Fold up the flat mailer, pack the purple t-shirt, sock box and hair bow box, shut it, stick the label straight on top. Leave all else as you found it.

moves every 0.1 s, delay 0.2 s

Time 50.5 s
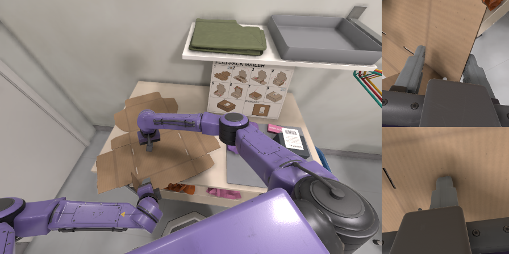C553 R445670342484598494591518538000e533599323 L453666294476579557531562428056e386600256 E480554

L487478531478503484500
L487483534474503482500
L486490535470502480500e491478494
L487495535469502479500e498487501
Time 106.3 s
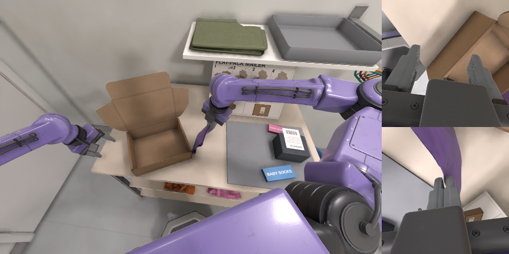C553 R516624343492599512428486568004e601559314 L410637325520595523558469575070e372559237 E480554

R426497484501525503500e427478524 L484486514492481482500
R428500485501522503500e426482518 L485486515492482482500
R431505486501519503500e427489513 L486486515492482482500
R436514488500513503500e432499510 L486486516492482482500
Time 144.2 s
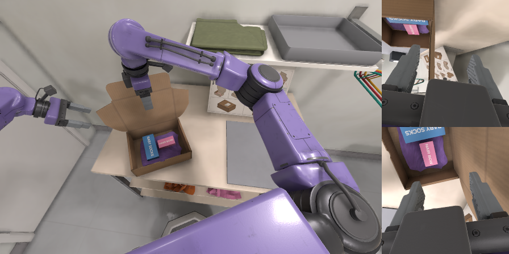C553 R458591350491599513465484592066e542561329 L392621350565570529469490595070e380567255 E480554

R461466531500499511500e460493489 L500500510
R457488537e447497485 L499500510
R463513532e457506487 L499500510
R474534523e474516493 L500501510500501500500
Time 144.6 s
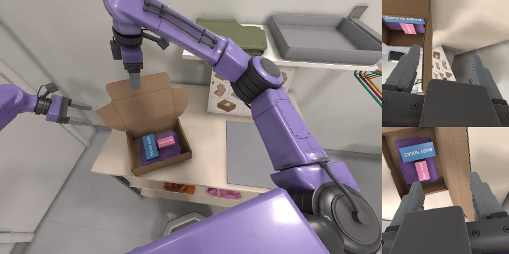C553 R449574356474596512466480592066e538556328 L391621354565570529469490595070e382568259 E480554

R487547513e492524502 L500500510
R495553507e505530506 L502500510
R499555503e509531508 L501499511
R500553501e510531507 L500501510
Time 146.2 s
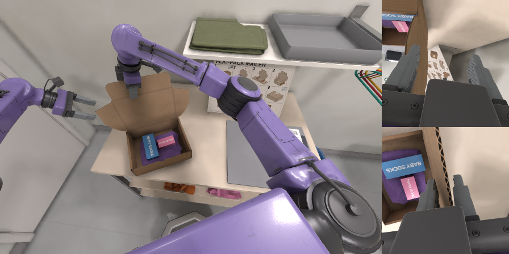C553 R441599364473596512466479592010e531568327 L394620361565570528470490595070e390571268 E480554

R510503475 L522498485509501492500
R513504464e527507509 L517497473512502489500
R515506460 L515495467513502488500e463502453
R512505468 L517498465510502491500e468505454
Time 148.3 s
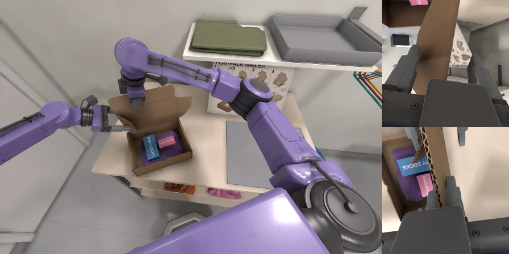C553 R446601351473596512466479592006e540572330 L432623349575555536471479593070e377568251 E480554

L499500501500499500460
L498500501500500500470
hold
L499500500
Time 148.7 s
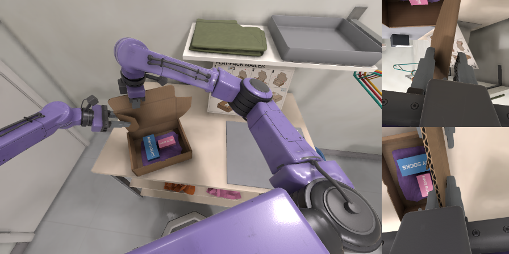C553 R446601351473596512466479592006e540572330 L433623349575555536471479593019e377568251 E480554

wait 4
L498500500
hold
hold
R500502500500501500540
R500502500500501500540
R500501500500501500540
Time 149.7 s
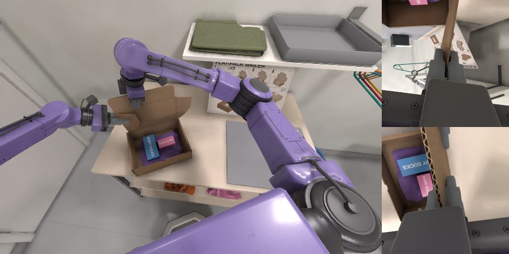C553 R446601351473596512466479592006e540572330 L432623350575555536471479593008e377568251 E480554

R499500500500500500511
hold
hold
R502499501
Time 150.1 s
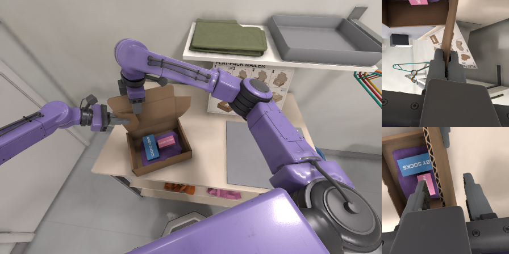C553 R446602350473596512466479592050e540572330 L432623350575555536471479593008e377568251 E480554

R515497505
R530495510
R543493514e538501505
R550493516500499500500e543502504
R553495516e548504502 L501501499501500500500
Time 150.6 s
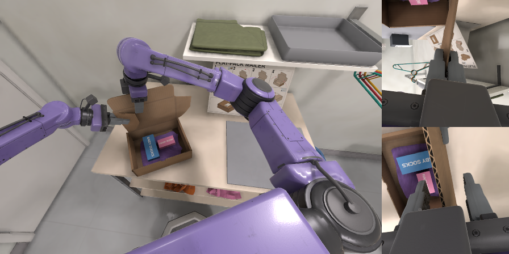C553 R449601352473596512466479592050e543572331 L432623350575555536471479593008e377568251 E480554

R555499516501499500500e550506499 L501501498502500500500e499502499
R556501515502500500500e552508496 L502501497503499501500e497504496
R558503515503500501500e552510493 L502501497503499501500e497503495
R558503516503500501500e553508490 L502501497503499501500
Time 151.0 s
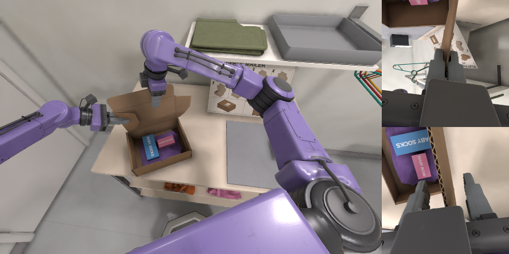C553 R464599357472595512465478591050e557572331 L432622349575555536471479593008e377568250 E480554

R558504516503500501500e552508487 L502501497503499501500
R558504515503500500500e549507485 L502501497503499500500
R555505515503500500500e544508484 L503501497503500500500
R539513513 L503501497503500500500
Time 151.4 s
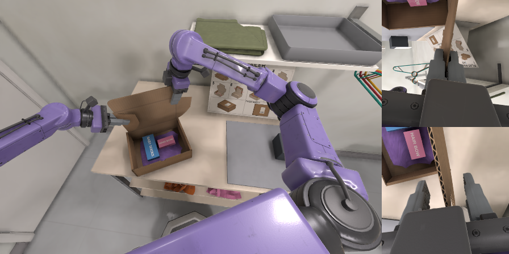C553 R482600362471594515466475591050e573575329 L432622349574555538470475592008e376568249 E480554

R520522511501500500500
R504531509
R495534508 L500500500
R493535508 L500500500
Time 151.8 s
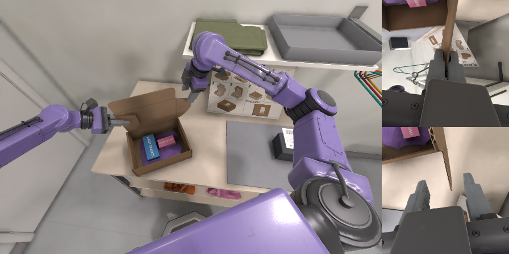C553 R495603366471594518466472590050e584578325 L433623348574555540470473591008e375569247 E480554

R493533507e494517500
R495525505
hold
hold
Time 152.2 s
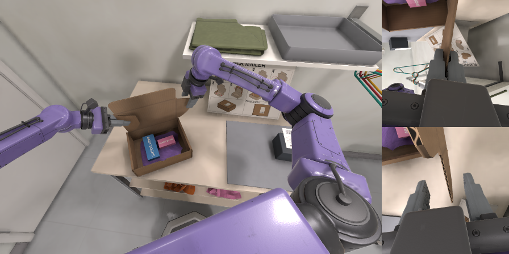C553 R494613369471594518466473590050e584582325 L433623348574555540471472591008e375569247 E480554

hold
hold
R500500500500500500460
R500500500500500500460
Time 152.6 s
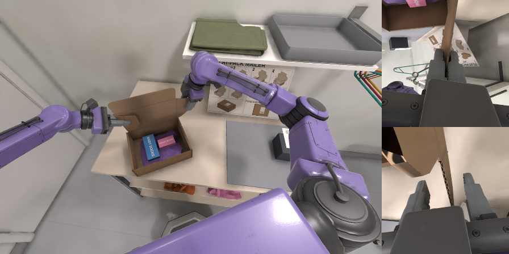C553 R493617369471594518466472590050e583584325 L433623348574555540471472591008e375569247 E480554

R500500500500500500461
hold
hold
hold
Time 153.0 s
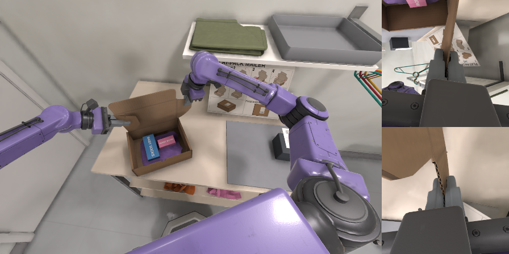C553 R493617369471594518466472590006e583584325 L433623348574554540471472592008e375569247 E480554

R499501498500502501500
R500502494498513504500
R500503489497527507500
R500504484496538510500e513499494
R499505482495544512500e512500494
R498505481495546512500e510501495
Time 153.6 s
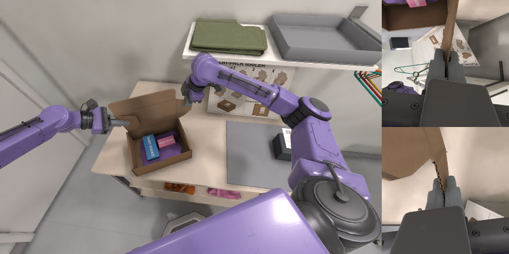C553 R493617368470593521481472594006e584584324 L433623348574554540471472592008e375569247 E480554

R496505481494547513500e503500498
R493505481494548513500e498499501
R491504482494548513500e493497504
R489504484494548512500e487498507
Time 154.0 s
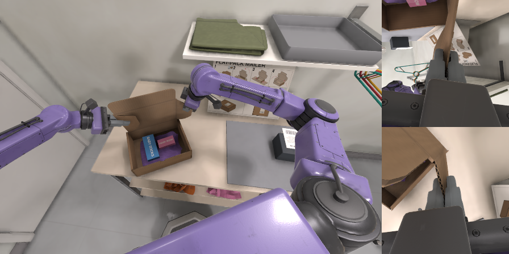C553 R493618363470590531530478593006e588584323 L433623348574554540471472592008e375569247 E480554

R487503485494547512500e482499509
R486502487494547512500
R484502489495547512500
R483501491495547512500e469494513
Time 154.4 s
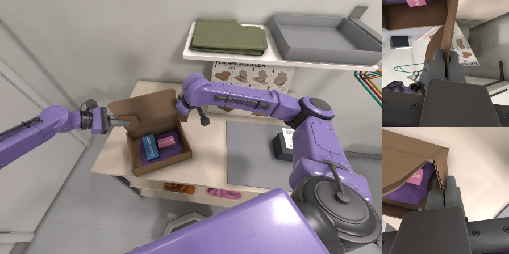C553 R490620358476588540574490567006e586583324 L433623348574554540471472592008e375569247 E480554

R484502492496544512500e471496511 L502501501501499501500
R493508493503531512500 L506504500509499503500
R504516495511516511500 L511507501517499506500
R513522500517504510500 L516511504524499507500
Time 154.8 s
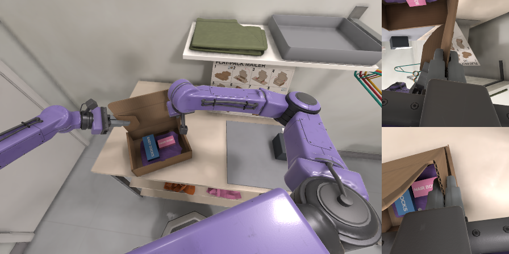C553 R485620355486588545597503524006e577582328 L433623348574554540471472592008e375569247 E480554

R519527506518498508500 L520513509526499507500
R520528511517496506500 L521515514525500506500
R520530514516496505500 L520516516524501505500
R519530515515496504500 L519516517524502504500
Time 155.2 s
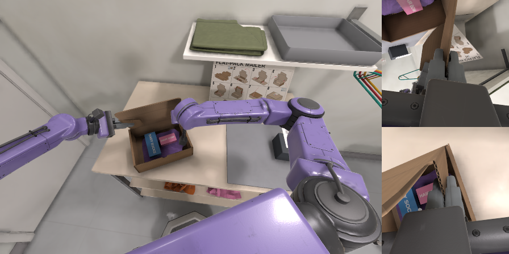C553 R488625356480577561598510519006e581585326 L437625348571549551474450583008e374572245 E480554

R517529515514496504500 L517516515523502503500
R513523511510496502500 L513512512517501501500
R509515507
R505508504
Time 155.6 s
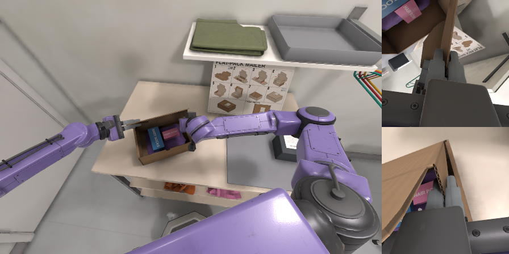C553 R493633360474564573596510525006e590589321 L442630352570540560480431569009e375581246 E480554

hold
hold
hold
R501503501498500500510
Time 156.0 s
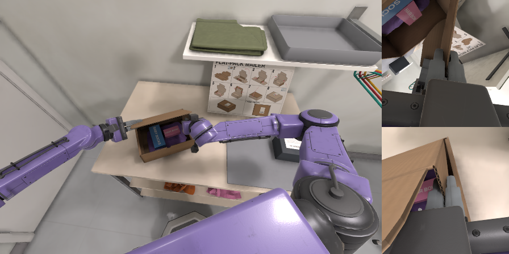C553 R494635361472561575596510527006e593590319 L443631353570537561481427566008e375585245 E480554

hold
hold
hold
hold
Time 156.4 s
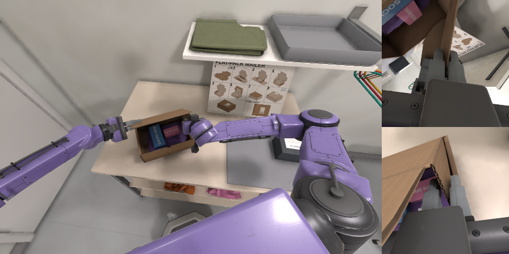C553 R495636361473561574596510527016e593590319 L443631353570537562481427566008e375585245 E480554

R499500500
R500498498e501503499
R504490487499498497500e507499497
R511480474497495493500
R520473467496493490500
R527471468496493490500
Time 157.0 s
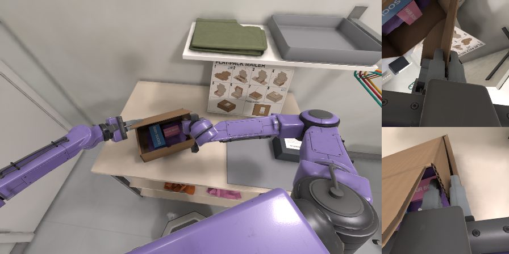C553 R495635360472562573596510527016e593590318 L443631353570537561481427566008e375585245 E480554

R538479483497494492500
R547488500498495494500
R546491514498487493500
R537488519498477491500
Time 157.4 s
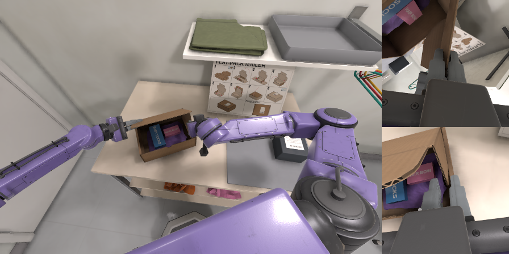C553 R502627351473567569594502534016e600585315 L443631353570537561481427566008e375585246 E480554

R520483519498466489500
R506479517499459487500
R497477515499455486500
R494476514499453486500
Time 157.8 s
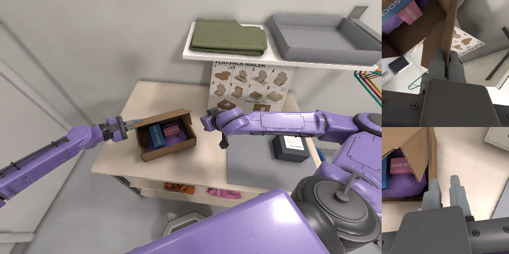C553 R514624355467571562586495551016e613577303 L443631353570537562481427566008e375585245 E480554

R493476513499452485500
R492476512498452486500e486498518
R492476511498452485500e481501525
R493477510498452485500
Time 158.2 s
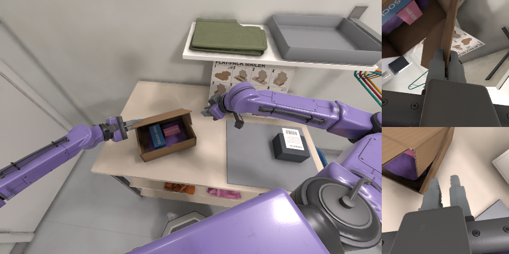C553 R513617359454578542552485584016e614574301 L443631353570537562481427566008e375585245 E480554

R494477509498452485500
R492478508498453486500
R479481498498462489500
R463485487498473492500
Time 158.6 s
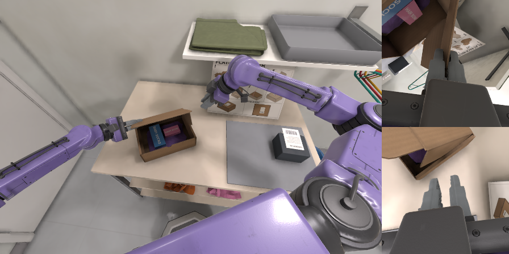C553 R511610363453587517503483598016e608573310 L443631353569537562480427566008e375585245 E480554

R447490475499485495500e462496528
R437493468e459495526
R432496464e458497524
R431496463e457496522
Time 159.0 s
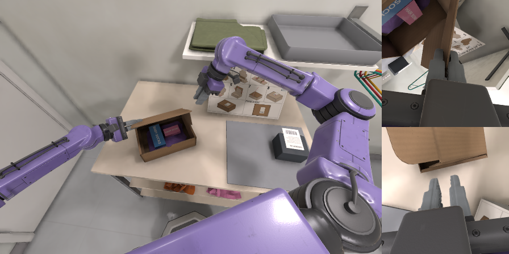C553 R503605361459591500468486594016e596571319 L443631353569537562480427565008e375585245 E480554

R431496463e451495521
R431496463
R430496463
R434496464e444492513
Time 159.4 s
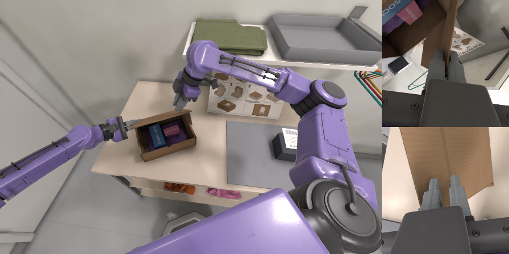C553 R482604350461592499465486593016e582570326 L443631353569537562480427565008e375585245 E480554

R451497474e459494508
R471499484
hold
hold
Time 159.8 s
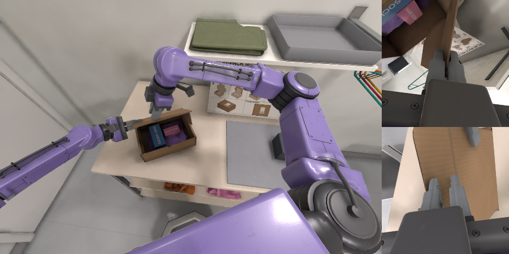C553 R463603338461592499465487593016e566567331 L443631353570537562480427565008e375585245 E480554

hold
hold
R502508493501500500484
R505517487502500501500
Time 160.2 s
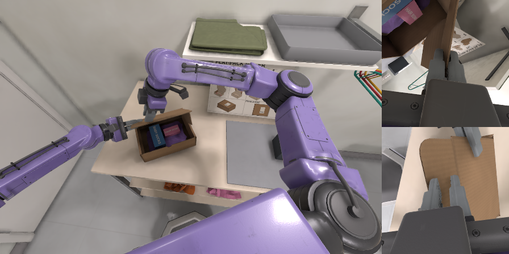C553 R459602337460592499466486593016e563567331 L443631353569537562480427566008e375585245 E480554

R507526482504500502500
R507529482507500503500
R506533485511500504500e515517498
R504536488514500505500e514520497 L499499501501500499500e500502499
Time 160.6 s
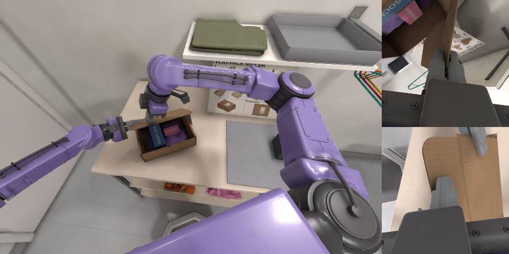C553 R461606334460591501466484593000e566568331 L443631353569537562480427565008e375585245 E480554

R503540492517500506500e513524497 L499500499503501499500e500509495
R502542496519499507500e511525496 L500501495506502499500
R501544500521499507500e509529495 L501504492508504499500
R499544504521499507500 L501505490510504499500
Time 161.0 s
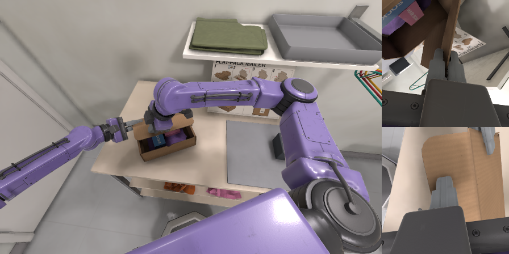C553 R462615330455588513467470590000e570573330 L443631353569536562481426564008e375586245 E480554

R496542511521500507500 L501507489512505499500
R494540516519500506500 L502509489513506500500
R495535513514500505500 L502510489514507500500
R498531507 L502512489515508501500
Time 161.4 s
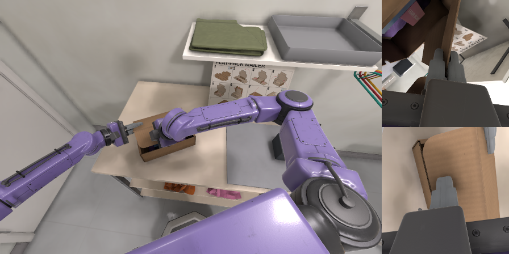C553 R462629331448580531470449581000e573582329 L443634351571531564484420557008e376593241 E480554

R501528500 L503513490516508501500
R503526496e500517496 L502514490516508501500
R504526495 L502514491516508502500
R504524494 L502514492516508502500
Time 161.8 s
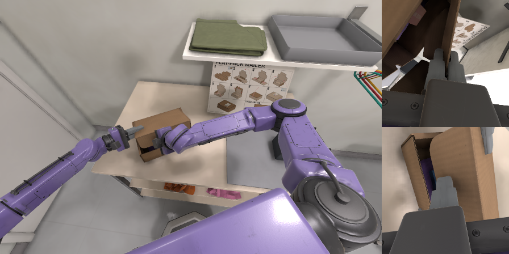C553 R460639333444573539472439574000e573589327 L444638349574523564488412545009e378601237 E480554

R503518496 L501511493
L500507495507505501500
L500503497503503500500
hold
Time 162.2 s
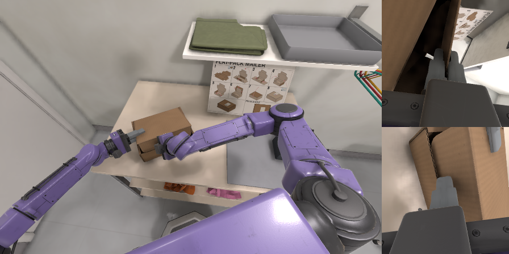C553 R461645331444573539472439574000e573592326 L445641347577515562493405531008e381609235 E480554

hold
hold
R503492495
R506483489
R509473490
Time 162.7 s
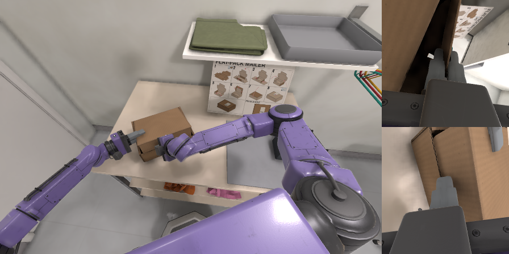C553 R461646330444573540472438574000e573593326 L445642347578514562494405529008e381609235 E480554

R510467495
R511465502e513483500
R511465507499500499500e514481500
R510472513496500498500e512483499
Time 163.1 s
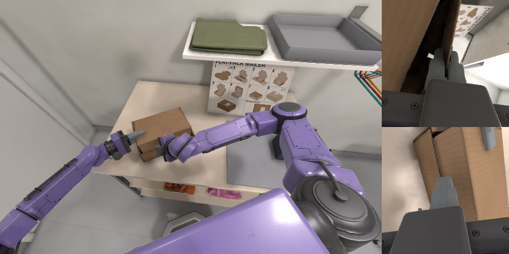C553 R464640328444573540473438574000e575590327 L445642347578513561494405529008e381610236 E480554

R508481519492500497500
R506492525488501495500
R504499528485500494500
R503504530483500494500
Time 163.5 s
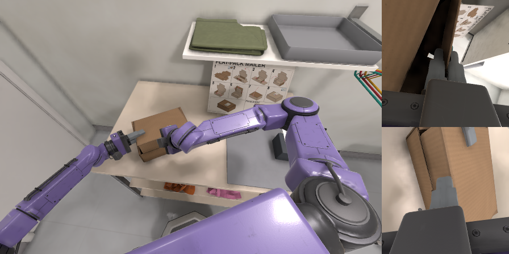C553 R467631331445575538472441575000e579585326 L445642347578513561494405529008e381610236 E480554

R502506529483500494500
R503512522485500495500
R503516514489500496500
R503515507493500498500
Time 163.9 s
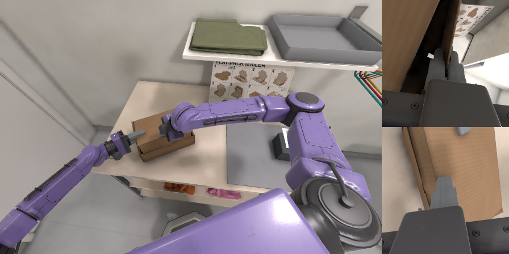C553 R468631340451583525468456584000e579581327 L445642346578514561494405529008e381610235 E480554

hold
R501506502
Re501506499
hold
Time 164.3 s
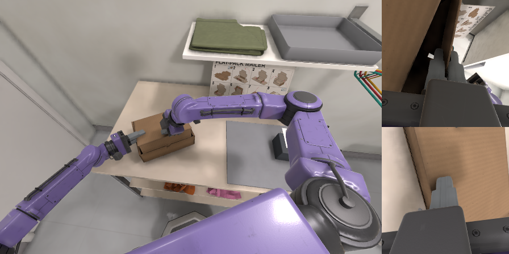C553 R469635343453587516467466588000e578581327 L445643347578514561495404529008e381610236 E480554

hold
hold
hold
L499498499500501499514
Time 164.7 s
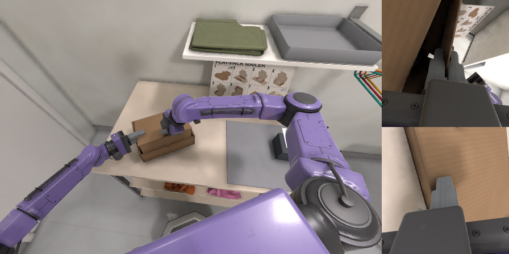C553 R469635343453587516467466588000e578582327 L445643347578514561495404529008e382610236 E480554

hold
hold
L500499500
hold
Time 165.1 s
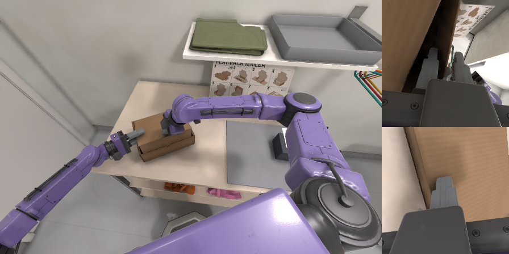C553 R469635343453587516467466588000e578582328 L445642346578514561495404529023e382610236 E480554

R500502501
L499500499
L492498494
L484497488
L477496483
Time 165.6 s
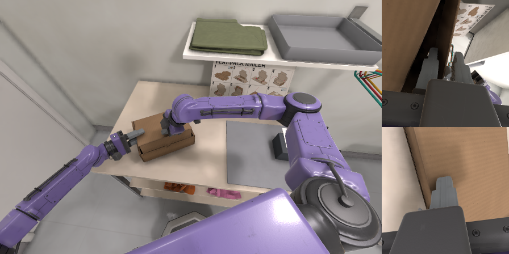C553 R469635343453587516467466588000e578582327 L445642346579513560494404529023e382610236 E480554

L473495481
L472495480e490493477
L472495480
L473496480
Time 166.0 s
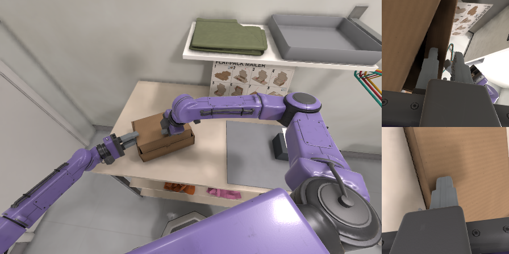C553 R469635343453587516467466588000e578582327 L438641341579514560494404529023e379607231 E480554

R500502500 L473494482498501498500
R501507499 L475488490488502492500
R501512498 L477481501476503485500
R502518496 L479474510465504480500
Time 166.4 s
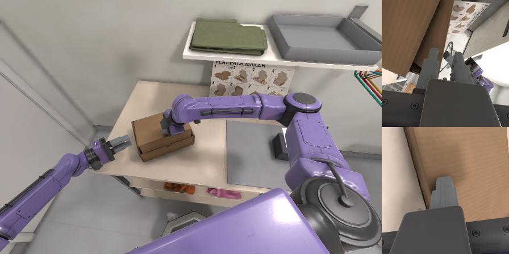C553 R469635343453587516467466588000e578582327 L430639335579513560494405530022e376605224 E480554

R502520496 L480472515460505478500
R502520496 L480469517458506477500e501484531
R502519496 L480469516458506476500e504487533
R501519497 L480468516457506476500
